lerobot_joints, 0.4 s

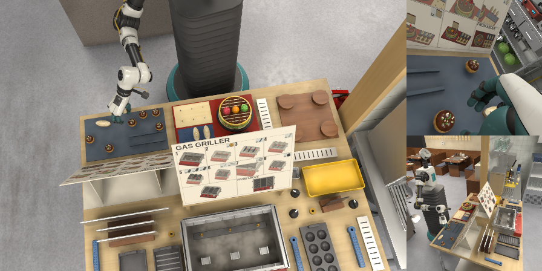R joints 2 38 97 6 -77 59, 424 -512 71, -1 0 -100, 59 -81 0, 35, tips 15 22 125, 24 72 125, 6 72 125, -10 40 66, -22 39 60. Torso joints 413. Base. Camera 1185 -343 1538, -36 9 -93, 29 96 -2
{"j1.pos": 1.7, "j2.pos": 37.6, "j3.pos": 96.8, "j4.pos": 6.0, "j5.pos": -77.5, "j6.pos": 59.4, "grip.pos": 36, "thumb_x.pos": 14.6, "thumb_y.pos": 21.9, "thumb_z.pos": 124.7, "index_x.pos": 23.7, "index_y.pos": 71.7, "index_z.pos": 125.3, "middle_x.pos": 6.4, "middle_y.pos": 71.6, "middle_z.pos": 125.3, "ring_x.pos": -9.9, "ring_y.pos": 39.7, "ring_z.pos": 65.9, "little_x.pos": -21.5, "little_y.pos": 38.9, "little_z.pos": 59.5, "t1.pos": 413.4, "forward.pos": 0.0, "left.pos": 0.0, "turn_left.pos": 0.0}

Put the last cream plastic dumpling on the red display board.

{"j1.pos": -15.8, "j2.pos": 64.4, "j3.pos": 89.6, "j4.pos": 40.6, "j5.pos": -42.0, "j6.pos": 39.4, "grip.pos": 36, "thumb_x.pos": 14.7, "thumb_y.pos": 22.0, "thumb_z.pos": 124.7, "index_x.pos": 23.8, "index_y.pos": 71.1, "index_z.pos": 125.3, "middle_x.pos": 6.4, "middle_y.pos": 71.7, "middle_z.pos": 125.2, "ring_x.pos": -10.0, "ring_y.pos": 39.8, "ring_z.pos": 65.4, "little_x.pos": -21.0, "little_y.pos": 39.1, "little_z.pos": 59.1, "t1.pos": 413.5, "forward.pos": 0.0, "left.pos": -0.1, "turn_left.pos": 0.0}
